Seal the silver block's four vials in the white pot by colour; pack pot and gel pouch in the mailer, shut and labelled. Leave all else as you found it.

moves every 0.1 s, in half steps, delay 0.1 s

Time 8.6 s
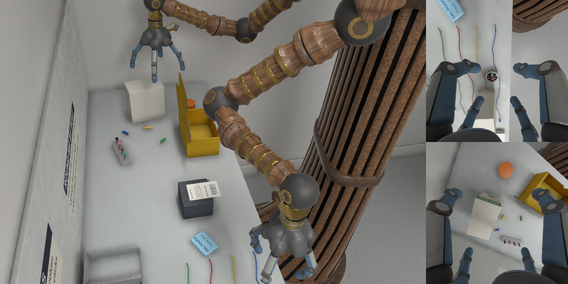C540 R454705611500600500499500400196t500392679i608500679m500608679r392500679e548671635 L558723388500600500558500581103t500562679i561500679m500439679r439500679e518663481

R504496498t500508500i489500500m500489500r511500500 L492606434498524501500e542542461
Rt500505500i489500500m500489500r511500500 L494598440498522501500e542538461
Rt500505500i489500500m500489500r511500500 L496560465498514501500
Rt500506500i489500500m500489500r511500500
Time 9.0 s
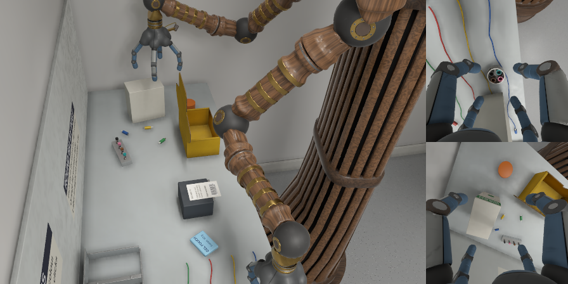C540 R454705611500600500499500400169t500405679i594500679m500593679r407500679e548671635 L556747374501600501571499570103t500562679i561500679m500439679r439500679e527672471

Rt500507500i489500500m500489500r511500500 L500500500
Rt500508500i489500500m500489500r511500500
Rt500508500i489500500m500489500r511500500 L502498499498500501500
Rt500509500i489500500m500489500r511500500
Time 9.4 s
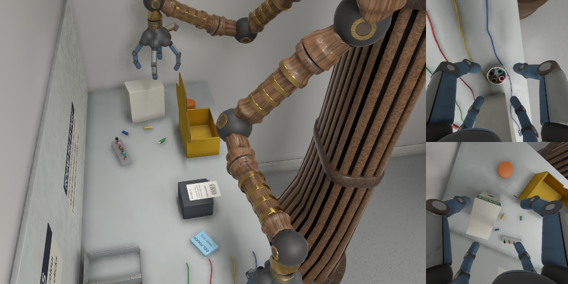C540 R453705611500600500499500400145t500414679i578500679m500578679r422500679e548671635 L555752371500600501574499567103t500562679i561500679m500439679r439500679e528673470

R506496498t500509500i488500500m500488500r512500500
R506496498t500509500i488500500m500488500r512500500e497494508
Rt500509500i488500500m500488500r512500500
Rt500510500i488500500m500488500r512500500
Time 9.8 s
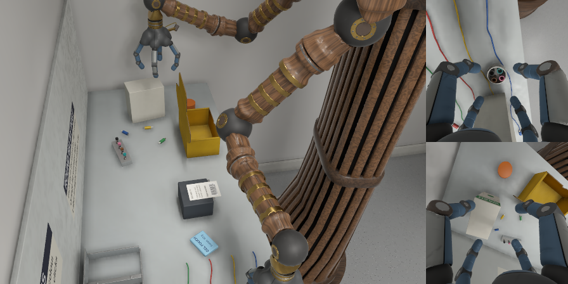C540 R454705611500600500499500400123t500424679i567500679m500567679r433500679e549670636 L555752371500600500574500567103t500562679i561500679m500439679r439500679e528673471

Rt500512500i487500500m500487500r513500500
Rt500512500i487500500m500487500r513500500
Rt500512500i487500500m500487500r513500500
Rt500513500i487500500m500487500r513500500
